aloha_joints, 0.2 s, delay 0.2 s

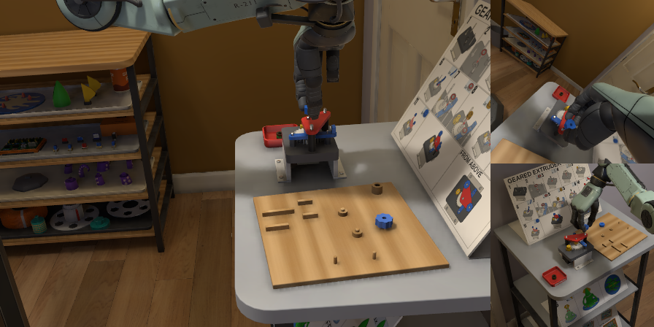R joints 30 17 83 37 -107 -96, 521 -124 149, -1 0 -100, 27 96 0, 16, tips 19 39 149, 31 74 150, 8 75 149, -13 52 67. Torso joints 825. Camera 193 -927 483, 22 86 -45, 96 -28 -7
[0.526, 0.290, 1.443, 0.650, -1.860, -1.669, 0.14, 0.019, 0.039, 0.149, 0.031, 0.074, 0.150, 0.008, 0.075, 0.149, -0.013, 0.052, 0.067, 0.825]

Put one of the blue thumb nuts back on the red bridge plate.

[0.523, 0.288, 1.406, 0.649, -1.831, -1.692, 0.01, 0.021, 0.054, 0.144, 0.030, 0.066, 0.148, 0.008, 0.070, 0.147, -0.013, 0.052, 0.068, 0.825]
